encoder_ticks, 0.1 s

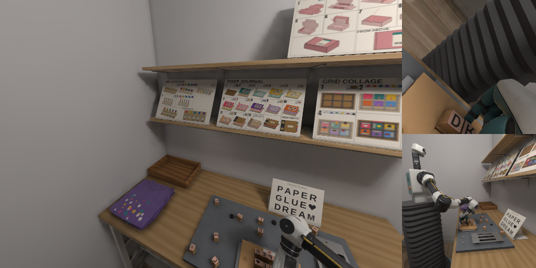R joints -12 55 107 90 -101 -127, 248 -370 59, 14 16 -98, -77 64 0, 9, tips 15 30 124, 16 63 125, 7 45 63, -10 42 56, -22 41 51. Torso joints 456. Base. Camera 79 -30 757, 90 -24 -37, -26 -96 0
1916,2678,3267,3072,894,603,9,15,30,124,16,63,125,7,45,63,-10,42,56,-22,41,51,456,0,0,2048

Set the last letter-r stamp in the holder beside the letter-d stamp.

1915,2683,3270,3076,897,605,13,15,27,124,15,66,125,7,45,63,-10,42,56,-21,41,51,456,0,0,2048
